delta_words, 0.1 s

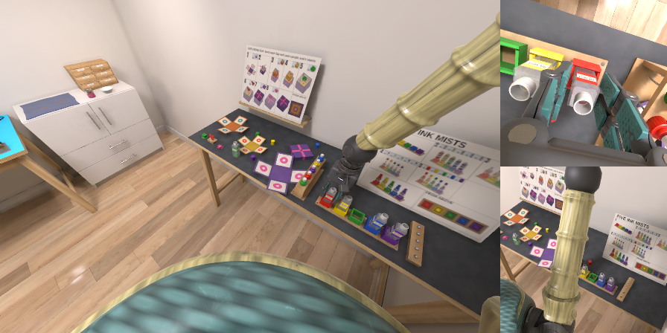R 319 550 374, 0 100 1, -78 -1 63, 40. Camera 623, 0 73 69, 100 0 0

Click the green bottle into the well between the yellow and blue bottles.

R up 7 near 1 tipaway 0
